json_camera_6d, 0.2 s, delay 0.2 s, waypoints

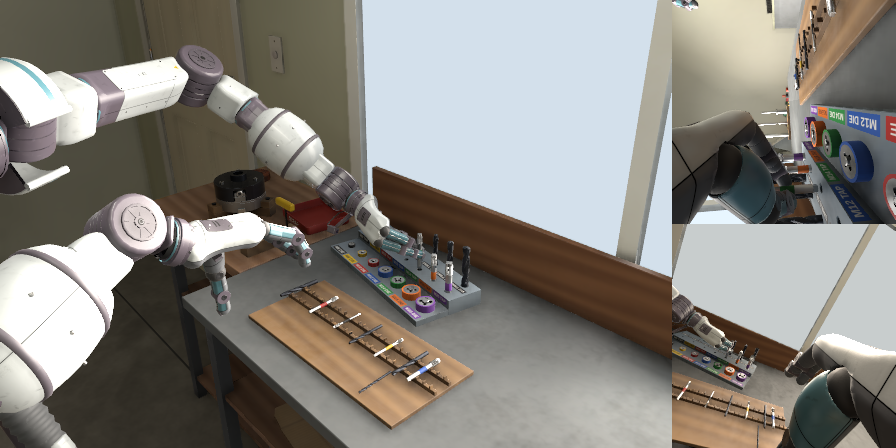R -119 86 996, 31 68 66, 81 -56 19, 119, tips 21 -14 152, 30 130 154, 6 130 154. L 187 61 1454, 89 45 9, 3 -26 97, 0, tips 22 -44 153, 24 -69 155, 9 -55 79. Base. Camera 790, -5 -90 -44
{"right": {"position": [-0.119, 0.086, 0.996], "rotation": [-0.498, -0.474, 0.726, 0.809, -0.556, 0.192], "gripper": 0.119, "thumb": [0.021, -0.014, 0.152], "index": [0.030, 0.130, 0.154], "middle": [0.006, 0.130, 0.154]}, "left": {"position": [0.187, 0.061, 1.454], "rotation": [-0.453, 0.858, 0.245, 0.034, -0.257, 0.966], "gripper": 0.000, "thumb": [0.022, -0.044, 0.153], "index": [0.024, -0.069, 0.155], "middle": [0.009, -0.055, 0.079]}, "base": [0.000, 0.000, 0.000]}

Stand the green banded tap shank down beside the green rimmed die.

{"right": {"position": [-0.119, 0.086, 0.996], "rotation": [-0.491, -0.477, 0.729, 0.812, -0.553, 0.185], "gripper": 0.119, "thumb": [0.021, -0.014, 0.152], "index": [0.030, 0.130, 0.154], "middle": [0.006, 0.130, 0.155]}, "left": {"position": [0.187, 0.067, 1.457], "rotation": [-0.454, 0.857, 0.245, 0.036, -0.257, 0.966], "gripper": 0.000, "thumb": [0.023, -0.056, 0.149], "index": [0.026, -0.055, 0.150], "middle": [0.009, -0.055, 0.079]}, "base": [0.001, 0.000, 0.001]}
